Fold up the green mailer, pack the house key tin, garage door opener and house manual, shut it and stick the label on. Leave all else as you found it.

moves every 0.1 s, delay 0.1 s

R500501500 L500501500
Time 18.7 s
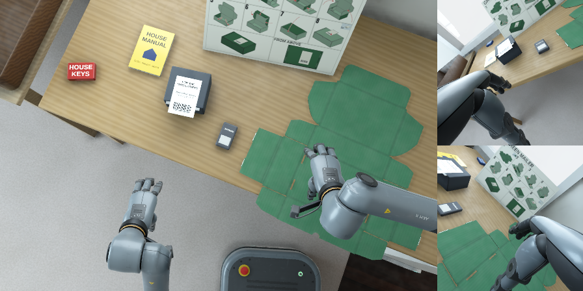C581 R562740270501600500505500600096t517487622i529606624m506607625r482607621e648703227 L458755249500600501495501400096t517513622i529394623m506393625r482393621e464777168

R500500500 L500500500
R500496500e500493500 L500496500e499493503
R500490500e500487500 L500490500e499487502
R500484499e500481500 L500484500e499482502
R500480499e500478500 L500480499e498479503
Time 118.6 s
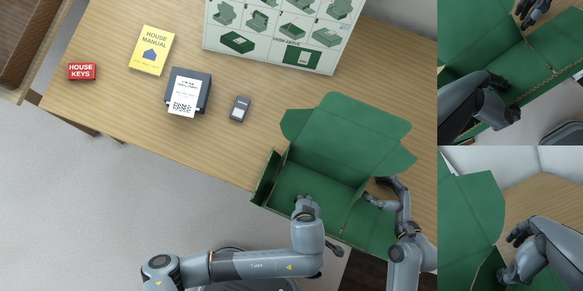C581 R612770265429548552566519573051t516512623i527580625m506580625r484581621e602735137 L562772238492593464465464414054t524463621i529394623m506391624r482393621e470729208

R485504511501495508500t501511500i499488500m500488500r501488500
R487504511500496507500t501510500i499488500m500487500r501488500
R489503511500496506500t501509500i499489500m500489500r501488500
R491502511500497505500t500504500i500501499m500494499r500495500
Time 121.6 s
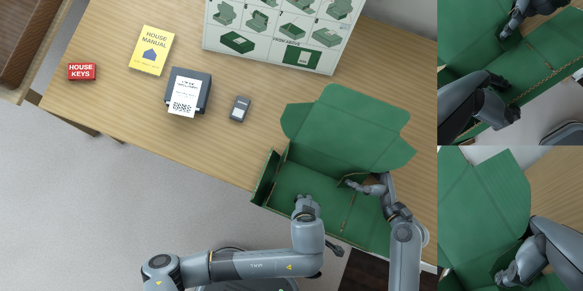C581 R600770274414530542550529582065t517504623i527589623m506581625r485579621e607733149 L562772238492593464465464414053t524461621i529394623m506390623r482393621e470729208

R504503499502501498500t499506501i499492502
R509503497504501496500t499507501i500496501
R514502493508501493500t500506501i500497501m500498500r500496500
R518501489510502491500t500506501i500498500
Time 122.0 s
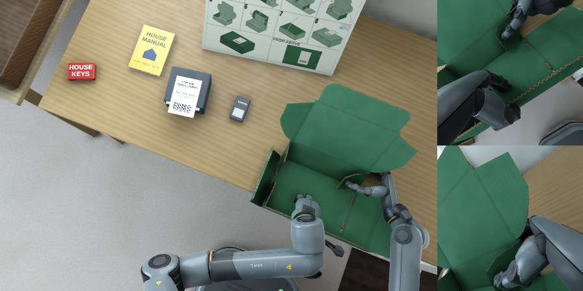C581 R602770273416532543551525582063t517504623i527585625m506582625r484583621e607733147 L562772238493593464465464414053t524461621i529394623m506390623r482393621e470729208

R522498477511503491500t500506500i500495500r500501500
R524493465510504492500t500505500
R522493457509503493500t500506500i500495500
R518495454509502495500t500500499i500501500m500502500
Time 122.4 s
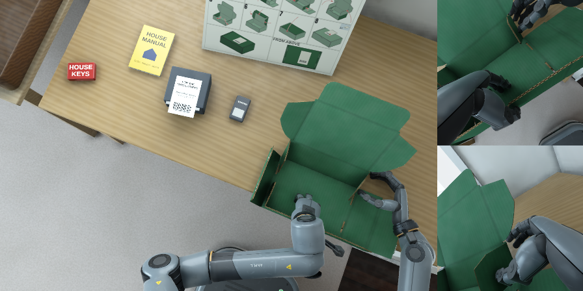C581 R611768264422535552557505582053t517511624i527582625m506580625r484582621e607734135 L562772238492593464465464414053t524462621i529394623m506390623r482393621e470729208

R512500452508500498500t500499500
R506503450508498500500m500502500
R501505449508497500500
R497506448507497500500
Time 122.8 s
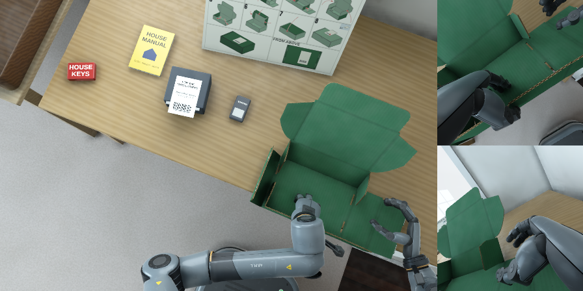C581 R616766242424532557558492581054t517511624i527582625m506582625r484583621e604733117 L562772238492593464465464414053t524461621i529394623m506390623r482393621e470729208

R493506449507497500500
R490507450506496501500
R486509451506497501500
R483511452505498500500
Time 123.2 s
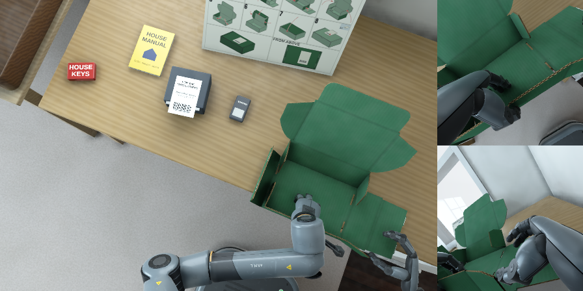C581 R614768220422527557554483582054t517512624i527582625m506582625r484583621e594730103 L562772238492593464465464414053t524462621i529394623m506390623r482393621e470729208

R480512458503500500500e477487475
R477511464500501501500e483484473
R473506476494501504500
R472501488488501506500
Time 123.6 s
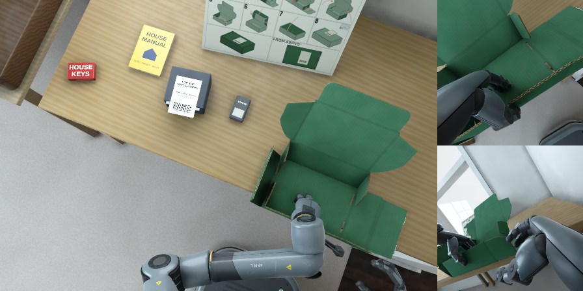C581 R605771200422524558555479581054t517512624i527582625m506582625r484583621e583725092 L562772238492593464465464414053t524461621i529394623m506390623r482393621e470729208

R477498503488500506500
R486498515491499504500
R498500525495498502500
R508501530499497501500
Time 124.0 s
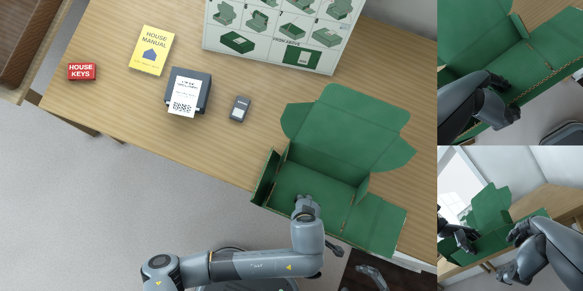C581 R595771199421527555556496583054t517512624i527582625m506582625r484583621e583720085 L562772238493593464465464414053t525461621i529394623m506390623r482393621e470729208

R512501532500497500500
R510501532500497500500
R504501532500497500500
R497501531499497500500
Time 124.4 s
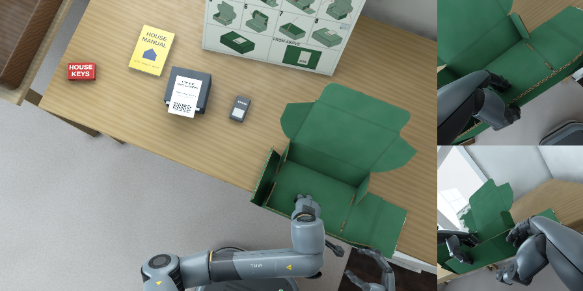C581 R598770212418527551552497585054t517512624i527582625m506582625r484583621e592725093 L562772238492593464465464414053t524461621i529394623m506390623r482393621e470729208

R488501529499497500500
R483501525500497500500
R488501515 L499510499495501501500
R496502506
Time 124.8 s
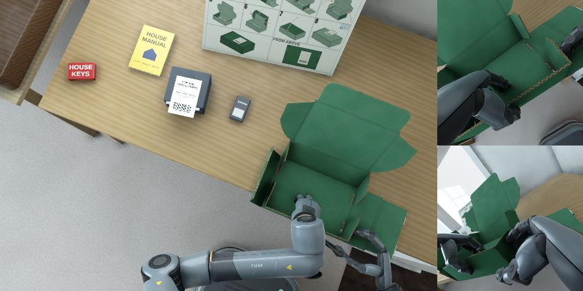C581 R593770224416527546548497588054t517512624i527582625m506582625r484583621e596729102 L562772238492593464465464414053t524461621i529394623m506390623r482393621e470729208

Ri500501500
hold
R499503502t500503500i500497500m500497500r500497500
R494503505499499500500t500508500i499491500m500492500r501492500
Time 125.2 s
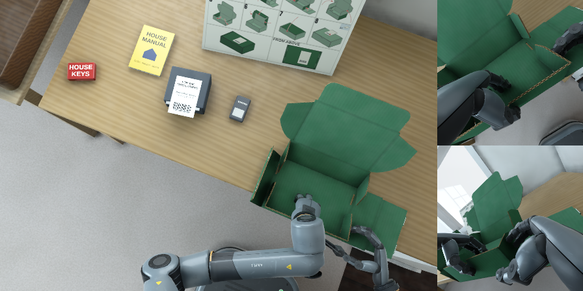C581 R593770225416527547548497588054t517511624i527582625m506582625r484583621e596729102 L562772238492593464464464414053t525461621i529394623m506390623r482393621e471729208

R487503508499498500500t500511500i499488500m500488500r501488500
R485502510500497500500t500511500i499488500m500488500r501488500
R485502510500497500500t500511500i500501500m500488500r501488500
R486502507t500511500i500505500m500488500r501488500
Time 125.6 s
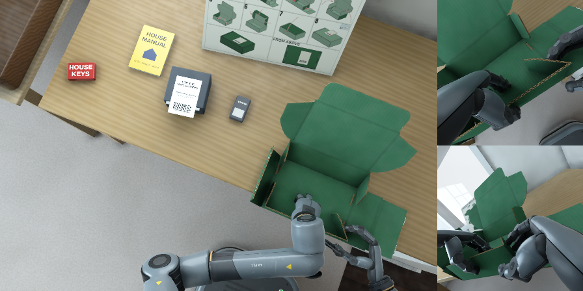C581 R588770227415527545546498589033t517521624i526572625m506571625r485571621e596730103 L562772238492593464464464414053t525461621i529394623m506390623r482393621e471729208

R488503505500499500500t500510500m500498500r501494500
R488503504500499500500t500500499i499493499m500501499r500499500
R489502503500499500500t501501498i499490499m500502499
R492502502500499500500t501501498i499491499
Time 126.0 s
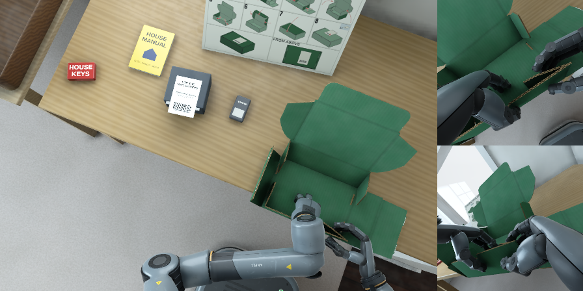C581 R582770229414527543544497590021t517532624i526575625m506565625r486562621e595731105 L562772238492593464464464414053t525462621i529394623m506390623r482393621e471729208

R496503502t501507498i499492499m500495499r500497499
Rt500507498i499494499
Rt500506498i500495499r500497500
Rt500505499i500496500m500497500
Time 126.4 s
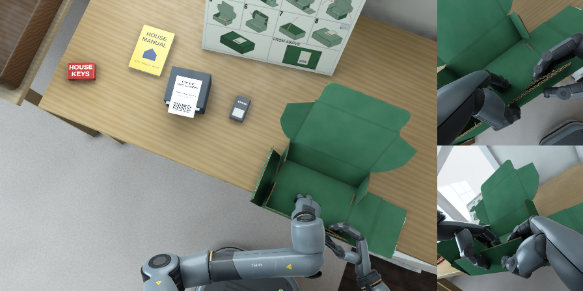C581 R580770229413527542543497590010t518536621i525563624m506562624r486561621e594731105 L562772238492593464464464414053t524462621i529394623m506390623r482393621e471729208

Rt500504499i500496499
Rt500506499i500495499m500496499r500497499
R500502501t501507498i500494498m500495498
Rr500497499
Rt501507498m500495499
Rt501505498i500496499m500497499r500498499
Rt500502500i500499500m500499500r500499500
Rt500499500i500501500m500501500r500501500
Rt500499500i500501500m500502500r500502500
Rt500498500i500502500m500502500r500502500
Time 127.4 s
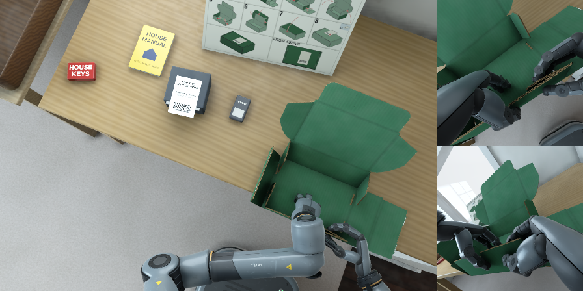C581 R580770229413527542543497590008t517538622i525563624m506562624r486560621e594731105 L562772238492593464465464414053t524462621i529394623m506390623r482393621e471729208

Rt500497500i500502500m500502500r500503500
Rt500493501i501506500m500506500r499507500
Rt500485502i501513501m500512500r499510500
Rt500480502i502520501m500516500r499515500
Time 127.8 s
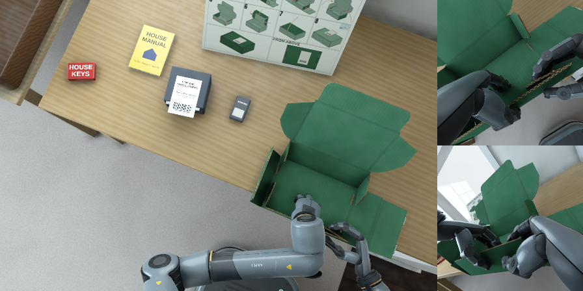C581 R580770229413527542543497590023t517530623i526570624m506569624r486568621e594731105 L562772238492593464464464414053t524462621i529394623m506390623r482393621e471729208

Rt500482501i502520500m500514500r499512500
Ri501510499m500508500r499510500
Rt499494500i500500499m500504500
Ri500495500
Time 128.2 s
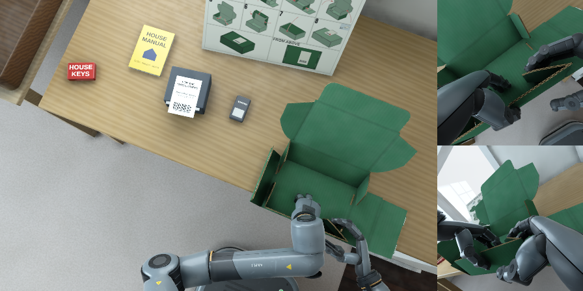C581 R580770229413527542543497590055t517513624i527587624m506582625r484581621e594731105 L562772238492593464464464414053t524462621i529394623m506390623r482393621e471729208

hold
R502503501t500499500i500497501
R505502499i500497501m500499500
R508502497
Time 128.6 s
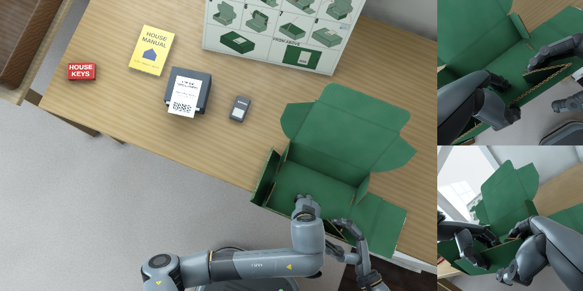C581 R580770229413527542543497590056t516511624i527583625m506583625r484582621e594731105 L562772238492593464464464414053t524462621i529394623m506390623r482393621e471729208

R513502494
R520502491
R530501485
R537499480
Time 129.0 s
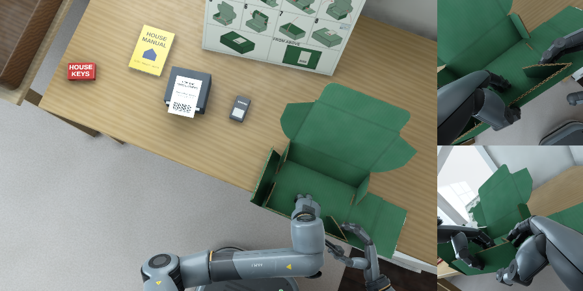C581 R587770225413527542543497590055t517511624i527582625m506583625r484582621e596730103 L562772238492593464464464414053t524462621i529394623m506390623r482393621e471729208

R532500478502504502500i500500499
R522503479504509503500i500501499
R512506480506513504500i500501500
R506507480508514505500
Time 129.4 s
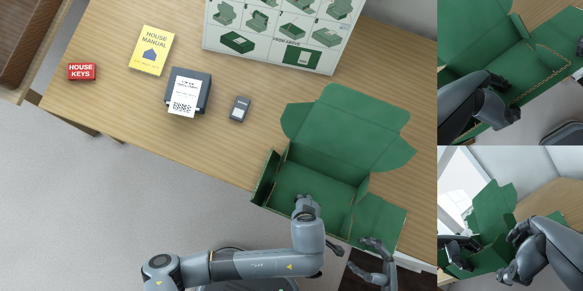C581 R599769216417523551551495586055t517511624i527582624m506582625r484582621e594728098 L562772238492593464465464414053t524462621i529394623m506390623r482393621e471729208

R503508480509515506500e466496491
R503508480508516506500e472494491
R504510480507515505500e474494494
R505513482507513505500e479497499
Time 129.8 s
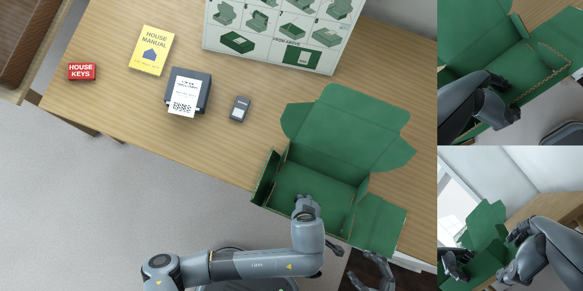C581 R602771206432508573572489569055t517511624i527582625m506582625r484582621e577726094 L562772238492593464464464414053t524462621i529394623m506390623r482393621e471729208

R507524486506510504500e495502505
R511535491503506502500e507508513
R513544496501502501500e513514523
R513547502e518517531
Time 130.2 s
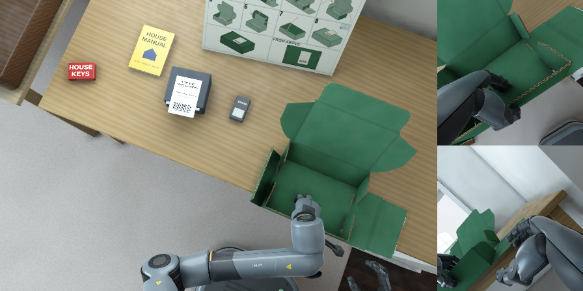C581 R606782202440501580579488560055t517511624i527582625m506582625r484582621e576727097 L562772238492593464464464414053t524462621i529394623m506390623r482393621e471729208

R513537514e519515531
R512523524e517510526
R511507524499500500500
R510495519
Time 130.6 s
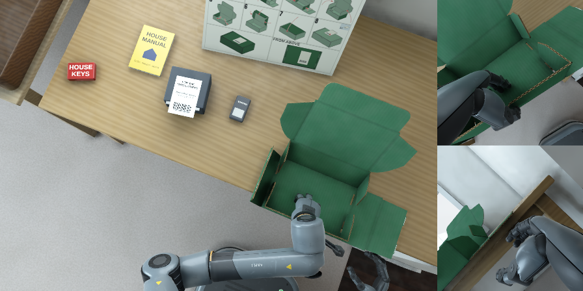C581 R611794209439500579579488560055t517511624i527582625m506582625r484582621e585734113 L562772238492593464464464414053t524462621i529394623m506391623r482393621e470729208

R507483511498500500500
R503473505498500499500
R499469502497500498500
R497469503497500497500e497487470
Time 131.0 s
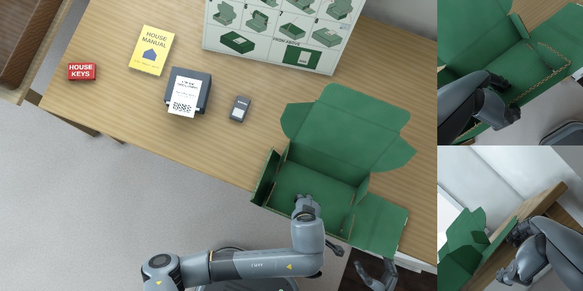C581 R613783212439503579579489561055t517511624i527582625m506582625r484582621e583732105 L562772238492593464464464414053t524462621i529394623m506390623r482393621e471729208

R493470505498496497500
R490471507499492496500
R488474509500489494500e513493486
R486478510500486493500e518495492
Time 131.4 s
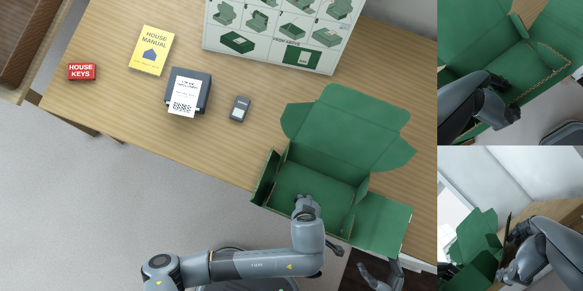C581 R609771213434509574573486567055t517511624i527582625m506582625r484582621e586728097 L562772238492593464464464414053t524462621i529394623m506390623r482393621e471729208

R484481511500484492500i500501499e525496496
R483484512501483492500e528496500
R482487513501484492500e529497504
R481490514501484492500i500499500
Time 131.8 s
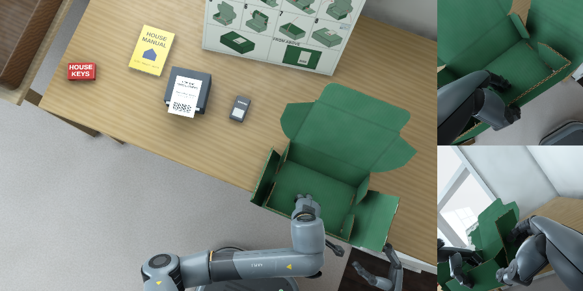C581 R601763217419517557553478582056t517511624i527583624m506582625r484582621e595727096 L562772238492593464464464414053t524462621i529394623m506390623r482393621e471729208

R479493515501484491500
R479497515501486491500
R482500512500490493500i500499501
R486501509500494495500
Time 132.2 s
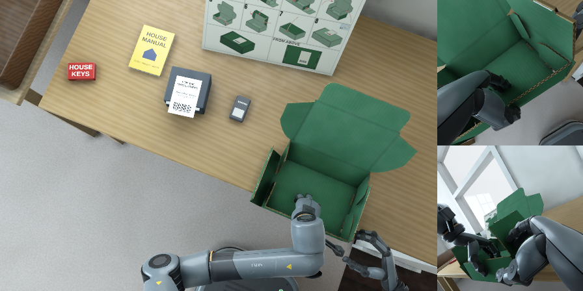C581 R592760222412527539532471590054t517511624i527582624m506581624r484582621e605727101 L562772238492593464465464414053t524462621i529394623m506391623r482393621e471729208

R486502507500496498500m500502502
Ri500501500
Rm500504502
Rm500505502
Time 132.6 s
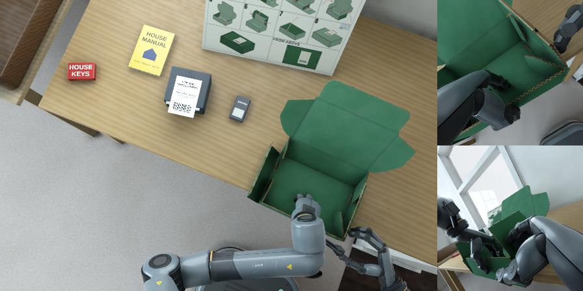C581 R590760223412530537528470591053t517511624i527582625m506580623r484582621e607727103 L562772238492593464465464414054t524461621i529394623m506388623r482393621e471729208

R497503502t500499500i500502500m500507502r500502500
R502504498499504504500t500493500i501508500m500514502r499507500 Lt501495498
R508505493499511507500t500488500i501516500m500522501r499512500 Lt501493498
R515507490499515509500t500484500i502518499m500526499r499516500
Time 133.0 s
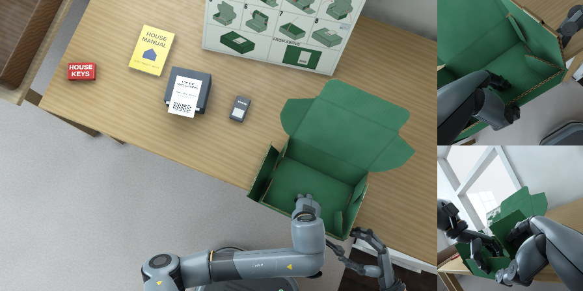C581 R590760222413527540533471590065t517507624i527587625m506589626r484587621e606727102 L562772238492593464465464414053t524460620i529394623m506387623r482393621e470729208

R520509488499515509500t500483498i502520496m500516498r498517500 Lt501493498
R522513486499515509500t501488498i502516495m500506499
R523516484499516509500r499507499
R524521485500516508500t500497499i500503499 L499511498
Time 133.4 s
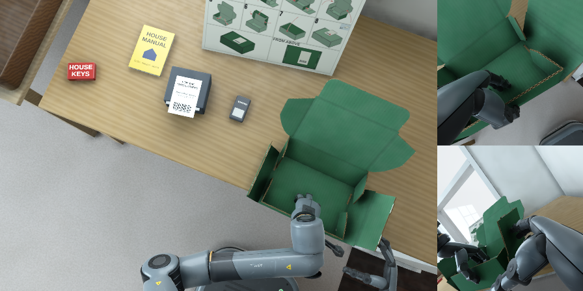C581 R599763217421516559556478580096t517488622i530611621m506608624r482605622e595726096 L562772238492593464464464414052t524459620i529394623m506387622r482393621e470729208

R526526489500515507500i500496503e481503503
R519520495499509505500i499494503m500499500e491503503
R508509500e498501501
Ri500497501e500499498
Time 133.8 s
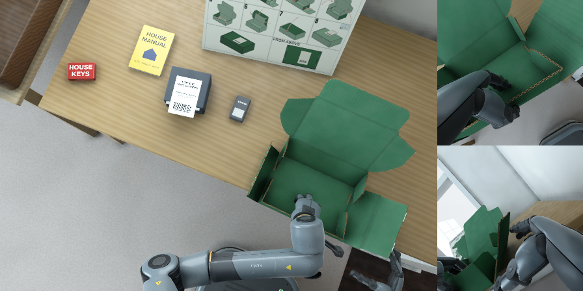C581 R608770213432510572570484569096t517487622i529608623m506608624r482607621e586728096 L562772238492593465464464414051t524458620i529394623m506386622r482393621e470729208

R500502502500500500500
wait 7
R501503501
hold
hold
hold
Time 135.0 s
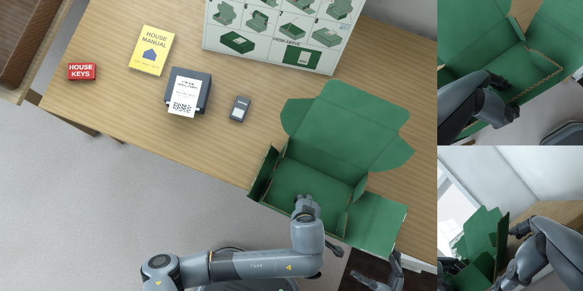C581 R608771213432510572570484569096t517487622i529603624m506607624r482607621e586728097 L562772238492593465464464414052t524458620i529394623m506386622r482393621e470729208

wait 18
R501502502e495500500
Re486502504
Re480503508
Re481503508
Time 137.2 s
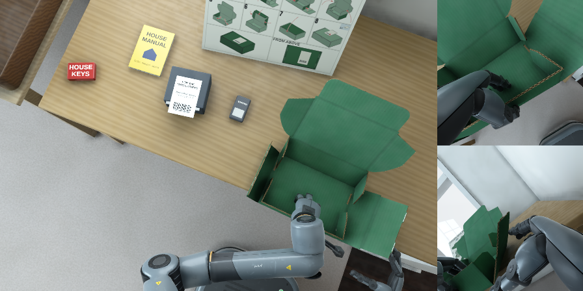C581 R608770213432510572570484569096t517487622i529603624m506607624r482607621e583729098 L562772238492593465464464414052t524458620i529394623m506386622r482393621e470729208

hold
hold
hold
R504500508495496496500e519497492
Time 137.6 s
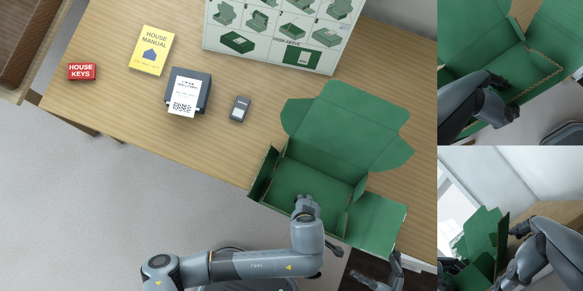C581 R608770213432510572570484569096t517487622i529603624m506607624r482607621e578730100 L562772238492593465464464414052t524458620i529394623m506386622r482393621e470729208

R507498515491492492500e538495489
R508497518489490491500e544494492
R508498519489491491500e543494497
R509498525491494492500
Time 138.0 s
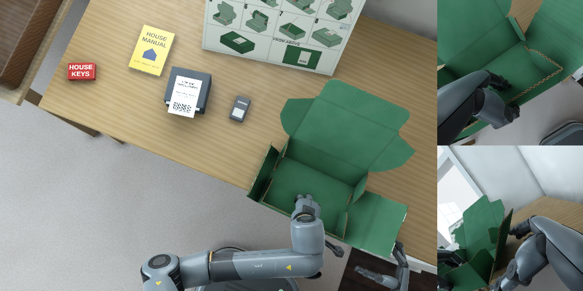C581 R610769219425529560559486580096t517487622i529603624m506607624r482607621e595728098 L562772238492593465464464414051t524458620i529394623m506386622r482393621e470729208

R511499531493497494500
R513501539494501496500
R514502545496504497500
R513502548497505498500
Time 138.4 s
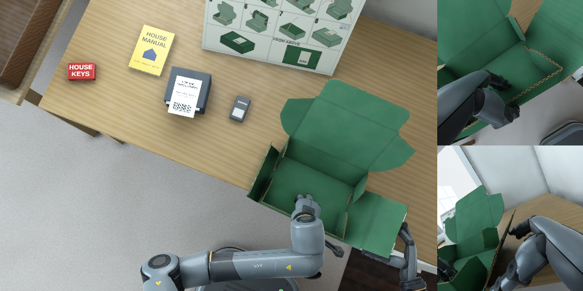C581 R614769232427539556557489582096t517487622i529603624m506607624r482607621e606728104 L562772238492593465464464414051t524458620i529394623m506386622r482393621e470729208

R510502546497504500500
R500501539496497502500
R489499532495490505500
R485498527494487506500
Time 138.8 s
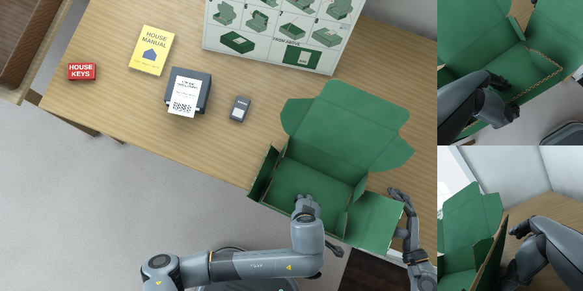C581 R615768250426540553556494583096t516487621i529603624m506607624r482607621e613730119 L562772238492593465464464414051t524458620i529394623m506386622r482393621e470729208

R485498524494487507500
R488497520493487508500t501501501
R491496516491488509500
R493496514490488509500t502502501
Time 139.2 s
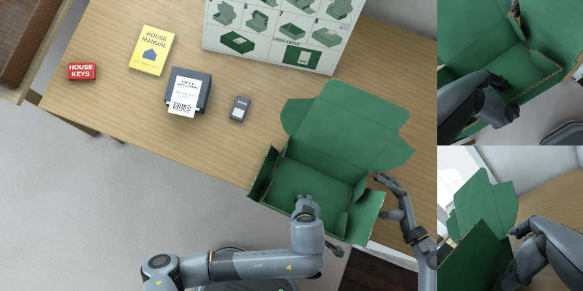C581 R608765259411535531536510593096t516486621i529603625m506607624r482607621e621728137 L562772238492593465464464414051t524458620i529394623m506386622r482393621e470729208

R493496514491488509500
R493496514491489510500t502502501
R493497514491490511500
R492497513491491512500i500505498m500498501
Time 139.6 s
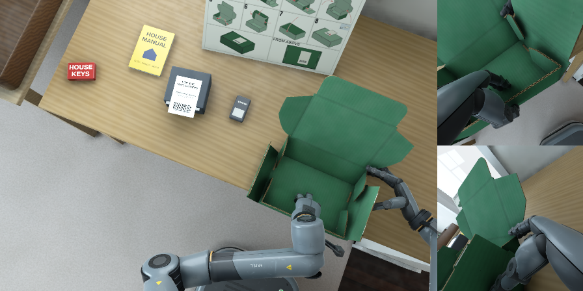C581 R607763262404526514520526595096t517488622i529603625m506610623r482607621e624725147 L562772238492593465465465413050t525456620i529394623m506385622r482393621e470729208

R491498512491491512500m500496502
R493499508494494508500i501507497m500494502
R495501503498497503500t501500500i501508497
Ri501509497m500491503
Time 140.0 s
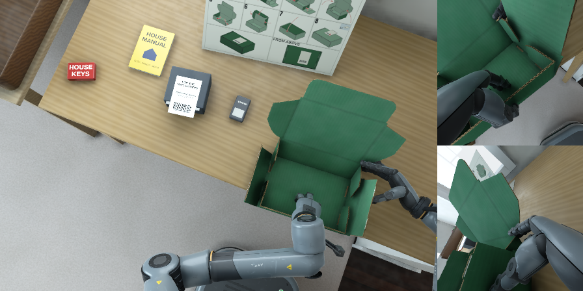C581 R604761266401513503508537593096t517488622i529602625m506612623r482607621e624721160 L563772238493593465464465414050t525455619i529394623m506384622r482393621e470729208

Ri501509497m500490503
Ri501509496m500488503
R494502496i501509496m500487503
R490501490501500499500t500499500i501510496m500485503
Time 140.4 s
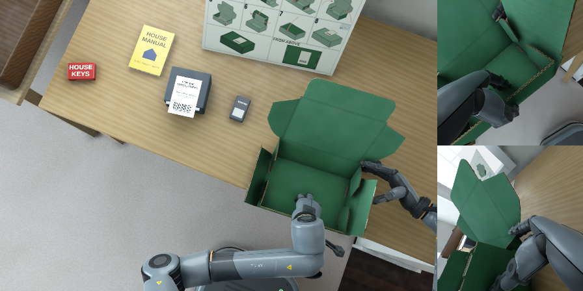C581 R604761265401514502507537593096t518488622i529603625m506613623r482607621e624721160 L563772238493593465464465414050t525455619i529394623m506384622r482393621e470729208

R488502486m500484503
R486503485500501500500i501512495m500482503
R485505486500502499500m500479504
R483507487499504498500i501512495m500477505
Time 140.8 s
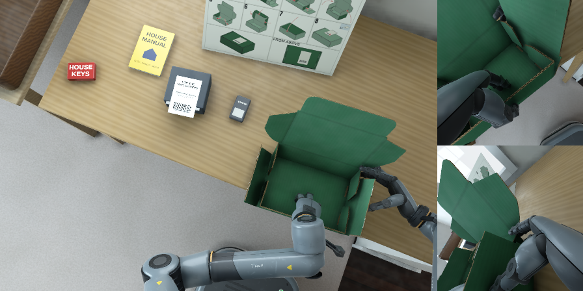C581 R602759260402517508513532594096t518487622i529603624m506617622r482607621e624725148 L563772238492593465464465413050t525455619i529394623m506384622r482393621e470729208

R480509491499508496500i501513495m500474505
R478511495499510495500m500472505
R476514497500509493500t499500500i502515494m500470505r500499500e495505477
R475516498501508492500m500468505
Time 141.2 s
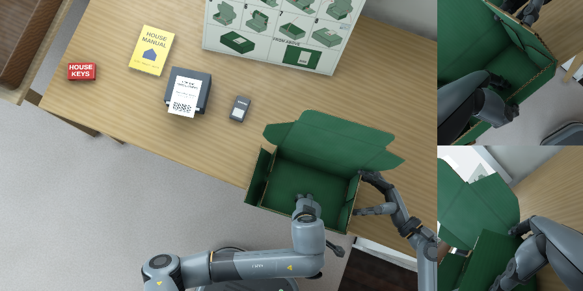C581 R597760259407526525532525591096t519487622i529602625m506617622r482608621e622728137 L562772238492593465465465413050t524456620i529394623m506385622r482393621e470729208

R478517501502505490500t497501500i502516493m500466504
R483518505501502490500i502517493m500465504
R488513506500500494500t495502500i502516493m500467503
Rt493505501i502518492m500470501
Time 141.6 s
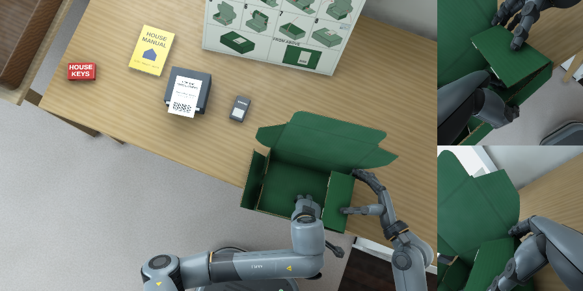C581 R593762260413536533541516590096t522484621i529602625m506607624r482607621e620729134 L562772238492593465465464413051t524457620i529394623m506386622r482393621e470729208

Rt491507501i502519491m500472501
Rt490508502i502520491
Rt489509502i502521490
R493511500499499500500t489510502i502521489
